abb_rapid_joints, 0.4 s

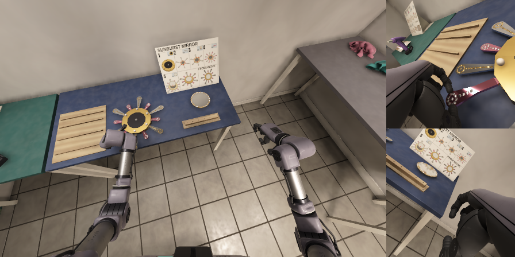R joints -6 33 121 33 -66 3, 471 -350 135, 13 4 -99, 96 25 13, 20, tips 16 22 108, 23 71 109, 5 43 74, -11 40 66, -27 38 60. L joints 7 13 89 -23 -88 75, 457 460 40, 0 0 -100, -23 -97 0, 12, tips 16 -26 109, 22 -63 110, 5 -45 62, -12 -43 56, -28 -40 51. Torso joints 634. Base. Head 0 66. Camera 220 0 786, 41 0 -91, 0 -100 0
T_ROB_R: MoveAbsJ [-5.7,33.1,121.0,33.4,-65.7,2.8], vmax, fine, tool0;
T_ROB_R: g_MoveTo 20.3;
T_ROB_R: Set_thumb [15.8,22.1,108.0];
T_ROB_R: Set_index [23.1,71.3,109.5];
T_ROB_R: Set_middle [5.0,43.5,73.8];
T_ROB_R: Set_ring [-11.3,40.3,65.6];
T_ROB_R: Set_little [-27.1,37.9,59.7];
T_ROB_L: MoveAbsJ [7.4,13.4,89.4,-22.6,-87.7,75.1], vmax, fine, tool0;
T_ROB_L: g_MoveTo 12.4;
T_ROB_L: Set_thumb [16.3,-26.5,108.7];
T_ROB_L: Set_index [22.3,-63.0,109.5];
T_ROB_L: Set_middle [5.0,-44.8,62.3];
T_ROB_L: Set_ring [-11.8,-43.1,55.8];
T_ROB_L: Set_little [-27.7,-40.1,51.1];
Set_torso [634.3];
Set_base [0.0,0.0,0.0];
Set_head [0.1,65.9];

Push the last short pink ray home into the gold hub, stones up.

T_ROB_R: g_MoveTo 20.2;
T_ROB_R: Set_thumb [15.8,21.7,108.5];
T_ROB_R: Set_index [23.0,71.4,109.4];
T_ROB_R: Set_middle [5.0,43.9,73.5];
T_ROB_R: Set_ring [-11.6,40.9,64.9];
T_ROB_R: Set_little [-27.4,38.0,59.5];
T_ROB_L: MoveAbsJ [7.9,13.0,85.4,-23.3,-85.7,77.2], vmax, fine, tool0;
T_ROB_L: g_MoveTo 0.0;
T_ROB_L: Set_thumb [19.7,-44.6,100.6];
T_ROB_L: Set_index [21.4,-46.1,100.7];
T_ROB_L: Set_ring [-11.7,-43.2,55.8];
T_ROB_L: Set_little [-27.5,-40.2,51.0];
Set_base [0.0,-0.1,0.0];
